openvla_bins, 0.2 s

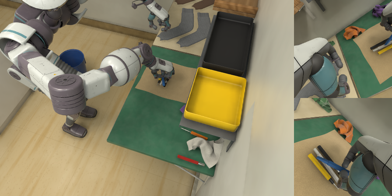R 90 -112 1362, 1 55 83, 100 -4 1, 0, tips 25 43 133, 27 71 135, 9 55 81. L 71 -399 1434, 2 57 82, -94 -26 20, 11, tips 24 -36 133, 26 -80 135, 9 -54 93. Base. Camera 1918, -1 -56 -83

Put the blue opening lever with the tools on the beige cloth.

129 121 133 127 140 146 0 128 128 128 128 128 128 128 128 128 128 128 128 128 128 128 23 128 128 128 128 128 128 128 128 128 128 128 128
